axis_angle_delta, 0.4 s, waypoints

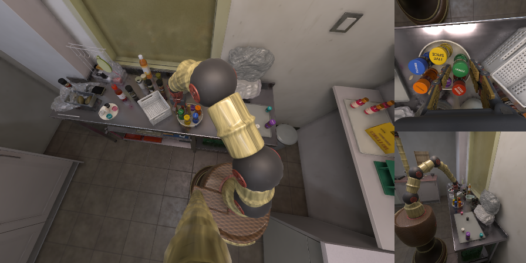R 447 450 104, 0 0 -100, -12 99 0, 51. Base. Camera 31 213 927, 34 10 -93, 27 -96 0

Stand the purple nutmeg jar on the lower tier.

position: 0.2 -0.8 9.2; rotation: 0.18 -0.25 -0.95 0.5; gripper: 5.5
